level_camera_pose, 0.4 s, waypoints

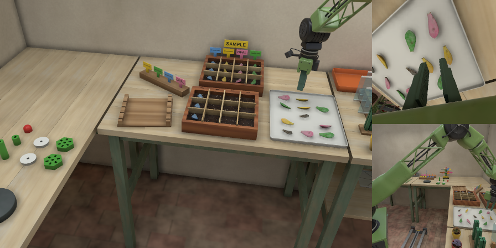R 467 761 1256, -6 99 -11, 44 12 89, 21. Base. Camera 831, 0 60 80, 100 -1 0
R617690564494599489544512589021 B500500500

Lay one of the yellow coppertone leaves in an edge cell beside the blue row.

R624699567495599488536513592021
